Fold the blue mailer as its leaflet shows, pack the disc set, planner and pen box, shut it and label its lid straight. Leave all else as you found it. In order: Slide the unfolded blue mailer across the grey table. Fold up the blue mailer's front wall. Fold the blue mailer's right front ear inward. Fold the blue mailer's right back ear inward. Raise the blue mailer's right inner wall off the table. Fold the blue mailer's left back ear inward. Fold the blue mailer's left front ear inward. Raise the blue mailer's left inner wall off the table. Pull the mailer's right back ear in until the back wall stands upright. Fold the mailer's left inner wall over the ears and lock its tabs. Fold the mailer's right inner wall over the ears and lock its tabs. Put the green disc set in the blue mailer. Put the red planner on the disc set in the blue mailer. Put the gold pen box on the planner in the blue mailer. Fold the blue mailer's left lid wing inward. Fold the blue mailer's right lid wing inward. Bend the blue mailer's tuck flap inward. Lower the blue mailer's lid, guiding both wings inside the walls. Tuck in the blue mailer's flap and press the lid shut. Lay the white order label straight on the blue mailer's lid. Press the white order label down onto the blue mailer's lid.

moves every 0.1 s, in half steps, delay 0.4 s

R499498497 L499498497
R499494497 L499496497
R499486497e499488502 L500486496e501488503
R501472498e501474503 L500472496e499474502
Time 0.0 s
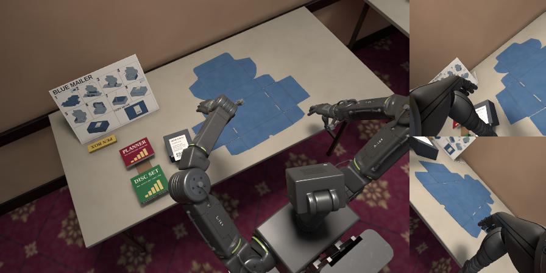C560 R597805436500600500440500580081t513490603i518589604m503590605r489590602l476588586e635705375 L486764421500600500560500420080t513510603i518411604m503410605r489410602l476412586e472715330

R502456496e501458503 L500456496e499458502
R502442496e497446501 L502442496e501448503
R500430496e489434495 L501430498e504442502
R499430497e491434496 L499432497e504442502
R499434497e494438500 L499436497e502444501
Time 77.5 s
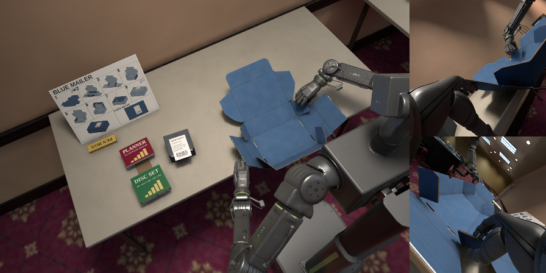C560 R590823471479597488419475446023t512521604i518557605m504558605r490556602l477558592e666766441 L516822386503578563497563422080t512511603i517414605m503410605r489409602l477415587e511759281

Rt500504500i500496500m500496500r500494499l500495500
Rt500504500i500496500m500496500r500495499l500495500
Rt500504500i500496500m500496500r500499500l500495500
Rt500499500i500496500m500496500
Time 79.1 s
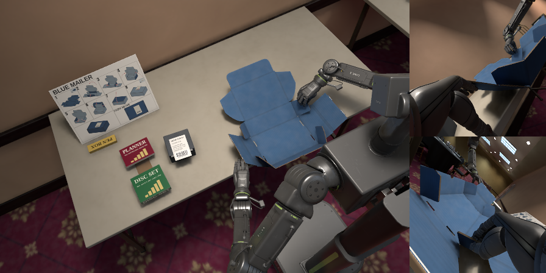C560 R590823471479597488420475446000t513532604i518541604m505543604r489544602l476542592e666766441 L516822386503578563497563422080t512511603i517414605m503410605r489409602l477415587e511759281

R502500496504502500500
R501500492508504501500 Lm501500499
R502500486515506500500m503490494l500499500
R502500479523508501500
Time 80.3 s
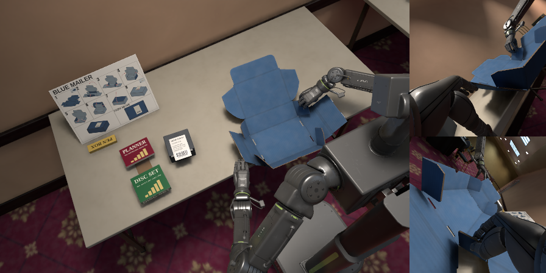C560 R590822465478597513416488447000t512532604i517541604m501543604r489543602l476541592e678764437 L516822386503578563497563422080t512511603i517414605m504410605r489409602l477415587e511759281

R491518453508522490500
R489522452505526489500
R490526457503528493500t505532482r501497499l500499500 Lm500500499
R490526461500528494500
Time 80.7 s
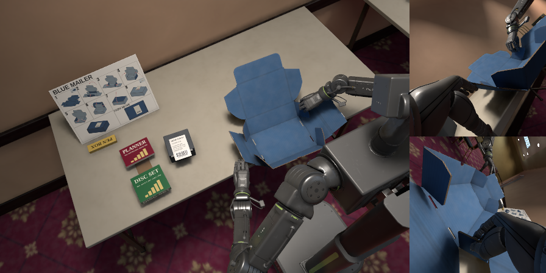C560 R589822461480594527413495452000t512532604i517541604m502542604r489543602l476541592e683763435 L516822386503578563497563422080t512511603i517414605m504410606r489409602l477414587e511759281

R493524469499524497500i499482490m502492496r501499500
R494520478498518499500
R497514486
hold
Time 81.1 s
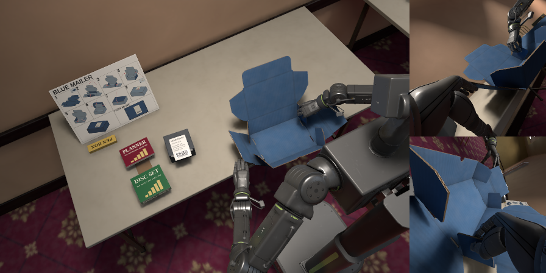C560 R587824454490594534406502465000t512532604i517542604m502541603r490541601l477541592e683767432 L516822386503578563497563422080t512511603i517414605m503410605r489409602l477414587e511759281

Rl498499500
hold
R503506497496502498500 Lm500500501
hold
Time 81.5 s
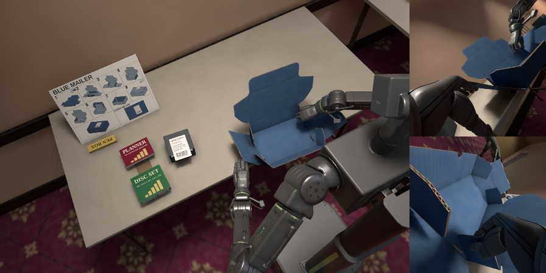C560 R586826451492593535404503472000t512532603i517542605m502541603r490542601l477540592e683769430 L516822386503578563497563422080t512511603i517414605m503410605r489409602l477414587e511759281

hold
Lm500501500
L502500501t500502499i500494498m500498499r500498499l500496497
R503508497i499480489m502493497r500499500l498499499 L504500506t500508496i500489495m500492495r500493496l500491493
R504508495497502501500 L504500512502498501500t500504498i500495498m500496497r500499499l499495497
R503512493497504503500 L507500525506496500500t500505497i501491495m500493495r500495497l499492494
R504512491497506503500 L512502533510492497500t498507495i500489493m500489492r500493495l499491492
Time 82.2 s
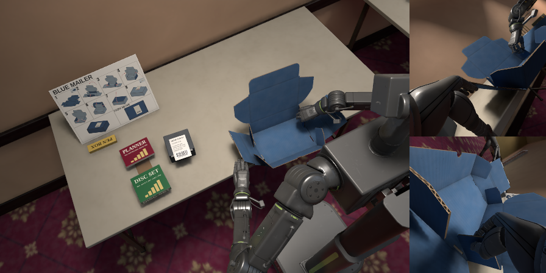C560 R586826451493593535404503472000t512532603i517542605m502541603r490542601l476541592e683770430 L516822386503578563497563422080t512511603i517414605m503410606r489409602l477414587e511759281

R502514490495508502500 L522500535511484489500t500509494i500488492m500486489
R502516490495508502500 L533498531512478481500i500490493m500491493r500493495
R503516488495508502500 L542494524510472476500i501491492m500499499l499495496
R503516488497508503500 L546492519510470471500i501492492m500503503l499496496
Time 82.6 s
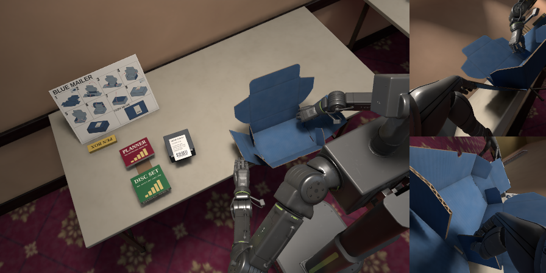C560 R586827451492593535404502473000t512532603i517542605m502541603r490542601l476541591e683770429 L516822388502577564498564423080t513517600i518406602m503403601r489404599l477407582e513763282

R502518490497506503500e502520479 L550492516510470470500i502493491
R502520490497506503500m502494498l501499500e499522476 L549492513510470470500i501497495
R501522492e498522478 L549492513510470471500i501500498
R502524494e496520479 L544492514507470473500
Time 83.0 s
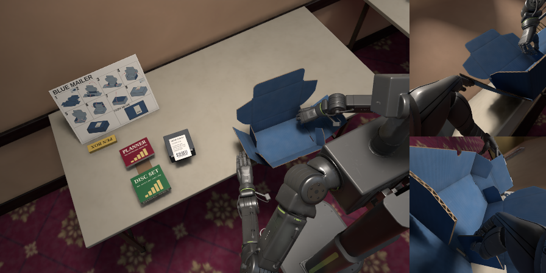C560 R586828450493594534403501477000t512532603i517542605m502541603r490542601l476541591e683772428 L520822393501573568511568427080t512525595i517397597m503392592r489396593l476402578e522770282

R502524494i499479488m501495499l501499500e495520481 L537494511505476476500i501501501
R504524495i499482490m501494497r500498499e497518481 L527496509505482483500i501501502
R504524495e497514486 L518498508i502502503
Li503503504
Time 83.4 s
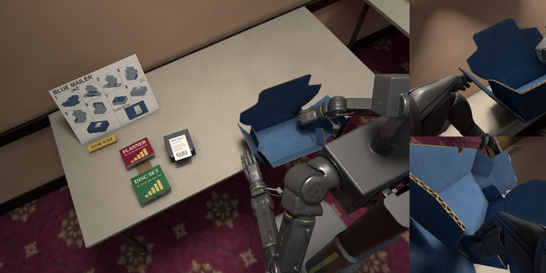C560 R586830449492593535402499480000t511533603i517542605m503542603r490542601l476541592e683775424 L529821396501569573536568436080t512526594i518393590m503395595r489395593l476399575e547779281

Li503504504
Li504505505
hold
Li505505504
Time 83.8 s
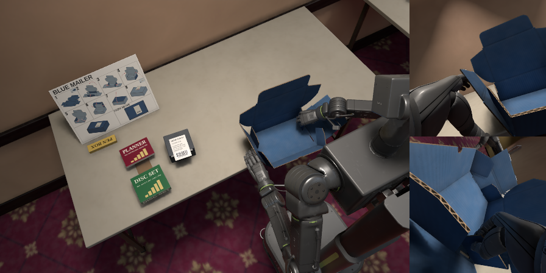C560 R586830448491593535402499480000t511533603i517543605m503542603r490542601l476540592e683777422 L532820396500566575549565442080t512526594i516392590m503395595r489395593l476399575e556781282

Li505505504
R503520497 L502504505i505505504
R503514499 L501504503i505505503
R502508501 L499504502
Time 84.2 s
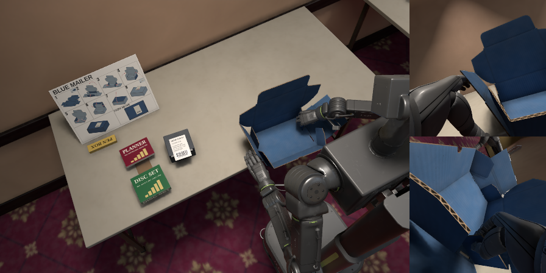C560 R586830448492593535402499480000t511533603i517543605m502542603r490542601l476540592e683777422 L533820396500566576550565443080t513526594i516394593m503395595r489395593l476399575e556781282

R501500503 L496504500i505504502
R501496503 L496502500
L496502500i504502502
L499500502i500499500
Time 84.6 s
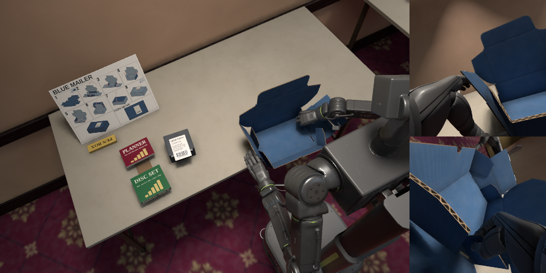C560 R586830448492593535402499480000t511533603i517543605m502542603r490542601l476540592e683777422 L532820396500565576550565443080t513526594i517396595m503395595r489395593l476399575e556781282

L508500501497500501500m500500501
L516500502
L523500503i499499500
R501502498 L526500506497498501500
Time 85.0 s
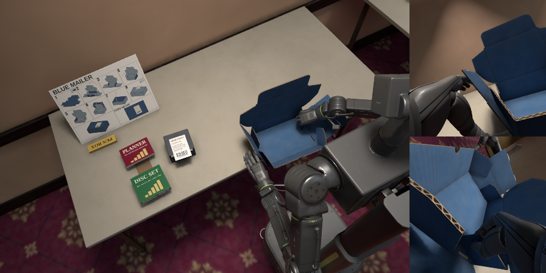C560 R587830449492594534402499480000t512533603i517543605m502542603r490542601l477540592e683777422 L532820396500566575550565443080t513526594i520399596m503395595r489395593l476399575e555781282

R502510496 L526500506
R500516494 L526500506
R501522492t503530483i499479489r500499500 Li502502501
R502526490
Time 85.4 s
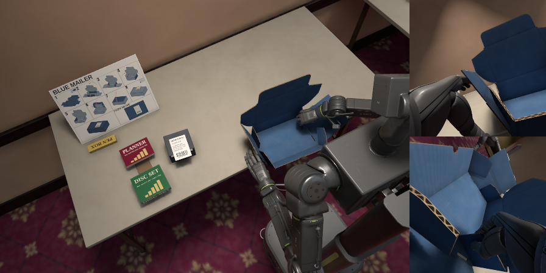C560 R587829449492594534402499480000t512534603i517544605m502542603r490541601l477540592e683777422 L533820397500566575550565442080t513526594i518396595m503395596r489395593l476399575e558781282

Rt505530482i499480490r500499500 Li503503501
Li504503501
hold
Li505502502
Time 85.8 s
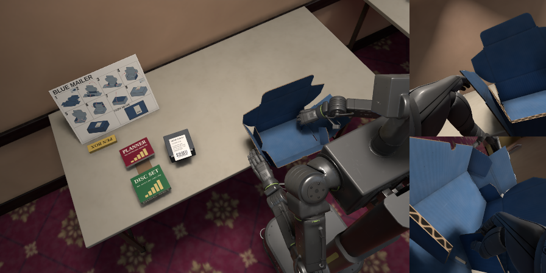C560 R587830449492593535402499480000t512534603i517545605m503542603r490540600l477540592e683777422 L537819397499567575551565443080t513526594i515395594m503395596r489395593l476399575e562781283

hold
Li506501502
L504502506497500503500t500501499i506500501m500499499r500499499l500499499
L503504503495498502500i507500500
L502506501495494502500
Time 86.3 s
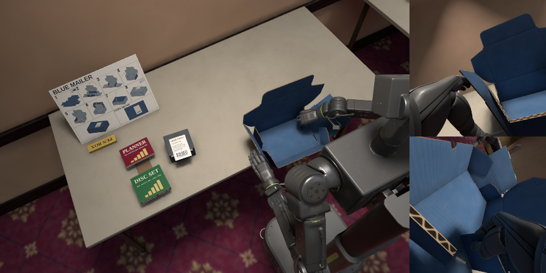C560 R587830449492593535402498481000t512534603i517545606m503542603r490540601l477540592e683777422 L537819397500566575551565443080t513526594i515396594m503395596r489395593l476399575e562781283

R503522493 L501508498491486501500
R504518495 L499508493489480500500
R510514497 L499508493489480500500
R513508501 L499506493491484501500
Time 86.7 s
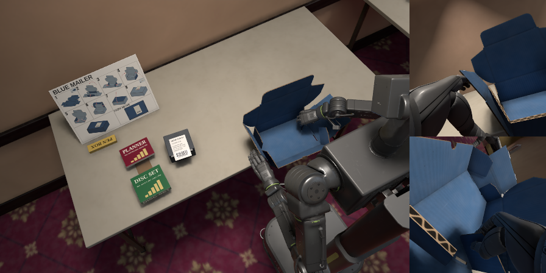C560 R587830449492593535402499481000t512534603i517545606m503542602r490540601l477540592e683777422 L537820397499566575552564444080t513526594i517395594m503395596r489395592l475398574e563781283

R516502504 L500504496493490501500
R515498506 L499504497496494500500i501500501
R514496508r501497498
R510494506
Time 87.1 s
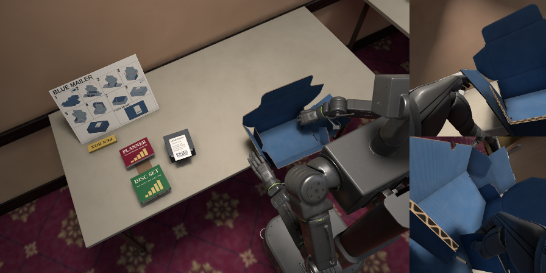C560 R587830449492593535402499480000t512534603i517545606m502542603r490540601l477540592e684777422 L536821395493569572558561446080t513527593i520396594m503394595r489394592l475398574e575780286

Li499500500
Li499500499
Li498500499
Li498499499
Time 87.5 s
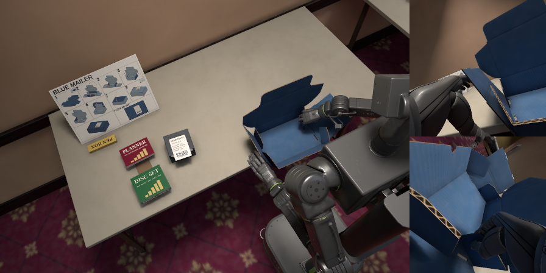C560 R590829450492594534402499480000t512534603i518544606m502543603r490542601l477540592e686775422 L536822395491571570560560447080t513527593i521395595m503394595r489394592l475398574e579780287

Li498499499
Rm502492497l502499499 Li498499499
hold
hold
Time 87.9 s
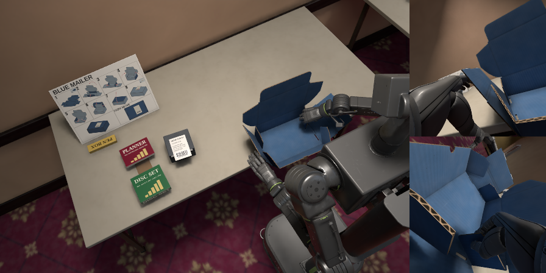C560 R590829450492594534402499480000t512534603i518544606m502543603r490542601l477540592e686775422 L536822395491571570560560447080t513527593i520396594m503394595r489394592l475398574e579780287

hold
L499498497
Rt504530483i498481490m499491495
hold
hold
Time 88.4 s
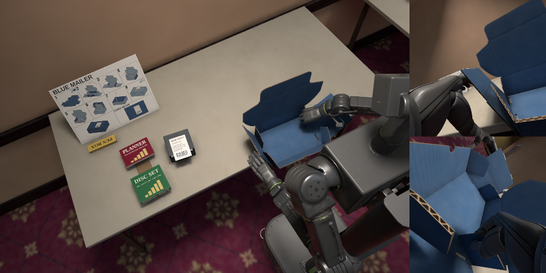C560 R590829450492594534402499480000t513534603i518544606m505543604r490542601l478541592e686775423 L536822395490571570560560447080t513527593i517395593m503394595r489394592l475398574e579780287

hold
R501506498 L502500501i501501501m500501500l500501501
R501508498 L506498500502504501500
R501510498 L512498503504506502500
L517496505506510502500
L520496508506512502500
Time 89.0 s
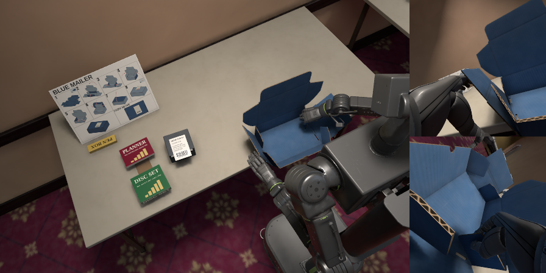C560 R590829450492594534402499480000t513534603i518544606m501542603r490542601l478541592e686775423 L536821395490571570560560447080t513527593i517395593m503394595r489394592l475398574e579779287

L522496509506514502500
Rr500497499l499500500 L523494507506514502500
L523494507506514502500
R501514498 L517496505
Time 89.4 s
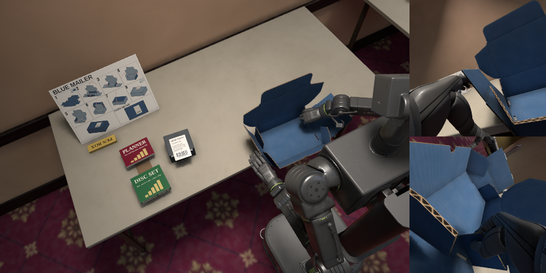C560 R590829450492594534402499480000t513534603i518544606m501542603r490541601l478540591e686775422 L538821395492570571558561446080t513527593i518396594m503395595r489394592l475399575e576779286

R503524499
R503524499
hold
Rt505530482i498481490m502494497l500499500
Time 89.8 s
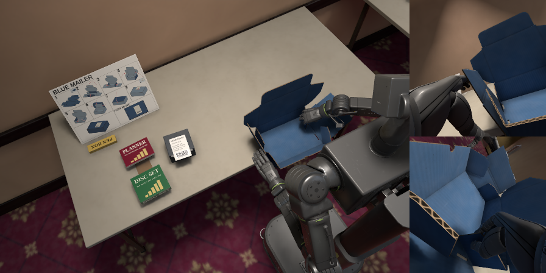C560 R590829450492594534402499480000t513534603i518544606m502542603r490541601l477541592e686775422 L541820397496568573553563444080t513527593i518396594m503395595r489394592l475399575e570780284

hold
hold
Li501500500
hold
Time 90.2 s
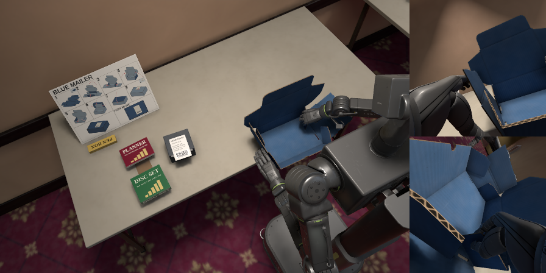C560 R590830450491593535402498480000t512534603i518544605m502542603r490541601l477541592e686775422 L543820397498567574552564444080t513527593i517396594m503395595r489394592l475399575e568780283

L500500504
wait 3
L505502504499498502500
L512502507497496501500
L524500510496492500500
L534500512491488501500t500497502i501502502m500502502r500503502l501502502
L532498511490492498500t500495504i500505504m500504504r500505504l501503503
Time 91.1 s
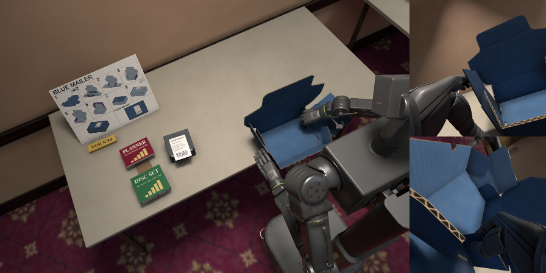C560 R590830450491593535402498480000t512535603i517544606m502543603r490541601l477540592e686775422 L543820397498567574552564444080t513527593i517396594m503395595r489394592l475399575e569780284

L527498509488498497500i500506504m500505503l501503503
L517498507489506495500t500497502i500507505m500506504r500505503l500504504
L508496506489510495500t500501499i501508505m500505503r500505503l500504504
L505496504489512495500t500504497i501509505m500505503r500505503l500505504
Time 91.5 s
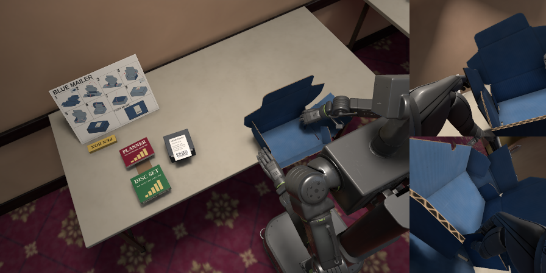C560 R590830450491593535402499480000t512535603i517544606m502543603r490541601l477540592e686775422 L546820398494569572554563444080t513525594i518394594m503396596r489396593l476400576e576780286

L502496505489512495500i501510506m500505503r500504503l500504503
L503496508489510495500m500505503r500504503l500504503
L501498509488508497500i501510505m500505502r500505503l500504503
L500498511490506498500i501512506m500505502r500506502l500505503
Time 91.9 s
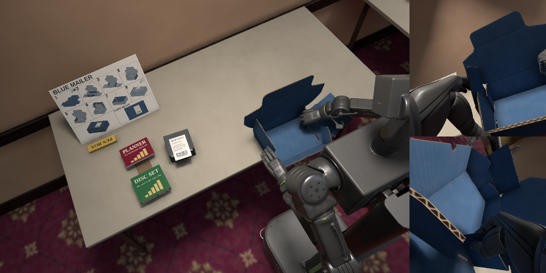C560 R590830450491593535402498480000t512535603i517544606m502543603r489541601l476540592e686775422 L549819398497573568554559440080t512523596i517397597m503403601r489402597l476405580e583778288

L500498511489504500500i501512506m500504501r500506501l500504503
Li501509504m500499500e509504510
L500502506494500500500t500495503i501508503m500500501e488506497
Lt500491505i501510504m500502501e467510486
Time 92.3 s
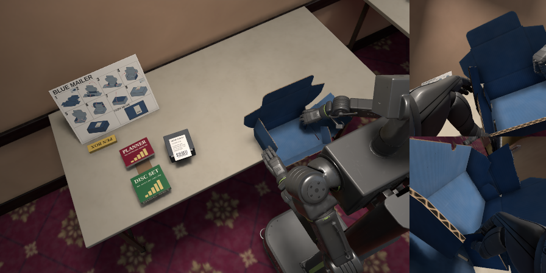C560 R590830450491593535402498480000t512535603i517544606m502543603r489541601l476540592e686775422 L550818399502576565552554434080t513526594i517402600m503409604r489408601l476410584e585778289

Lt500487506i501513504m500505500e457510484
Lt500489505i501513505m500504501e453510483
Lt500490503i501513504m500504500r500504500l500504502e452510485
Lt500493502i501513504m500503500r500505500e450510484
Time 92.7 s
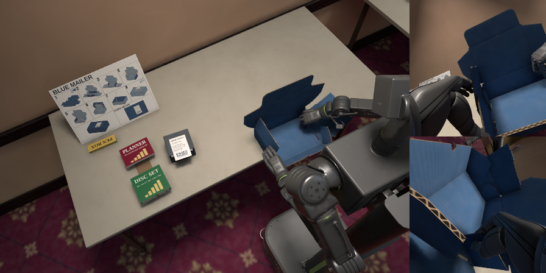C560 R590830450491593535402498480000t512535603i517544606m502543603r489541601l476540592e686775422 L550818399502578562552552432080t513523596i517405602m503410605r489413602l476413586e587778290

Lt500493502i501515504m500505499r500506500l500505502e444510483
Lt500494502r500505500l500504502e437510485
Lt500494502i500515504m500503500e426510485
L500504504t500494501i500515503m500502500r500503500l500502501e418510488
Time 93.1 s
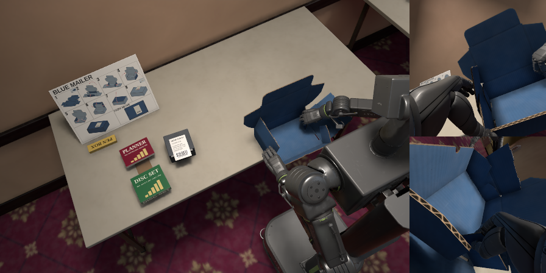C560 R590830450491593535402498480000t512535603i517544606m502543603r489541601l476540592e686775422 L550818399502579562552552432080t513509602i517409603m503417606r489416602l476416588e579779287

L500502506494502500500m500502500l500502501e423512492
L499502508491502501500t499493502i501521502m500508500r500504500l500504501e434512499
L501500509489502500500t499489503i501522501m500510500r500509500l500508502
L503500510489504500500t499489503r500510500l500509501
